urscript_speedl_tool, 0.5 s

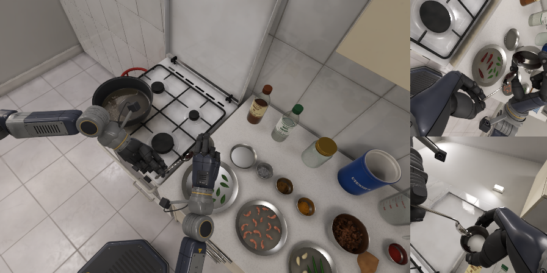R 45 618 320, 17 34 92, -5 -93 36, 56, tips 15 8 125, 24 79 125, 6 78 125, -10 42 56, -22 41 51. L -79 646 239, 71 15 -69, -19 -90 -39, 0, tips 15 -39 124, 23 -53 125, 6 -51 126, -10 -43 56, -22 -42 51. Camera 815, 7 87 49, 100 -8 0

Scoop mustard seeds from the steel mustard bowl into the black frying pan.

speedl(in_tool([-0.008, 0.053, -0.022, 0.21, -0.03, -0.30]), a=5) # right
rq_move(145) # right
set_thumb([0.000, 0.000, 0.000]) # right
set_index([0.000, 0.000, 0.000]) # right
set_middle([0.000, 0.000, 0.000]) # right
set_ring([0.000, 0.000, 0.000]) # right
set_little([0.000, 0.000, 0.000]) # right
speedl(in_tool([0.002, -0.001, 0.001, 0.00, 0.00, 0.00]), a=5) # left
rq_move(255) # left
set_thumb([0.000, 0.000, 0.000]) # left
set_index([0.000, 0.000, 0.000]) # left
set_middle([0.000, 0.000, 0.000]) # left
set_ring([0.000, 0.000, 0.000]) # left
set_little([0.000, 0.000, 0.000]) # left
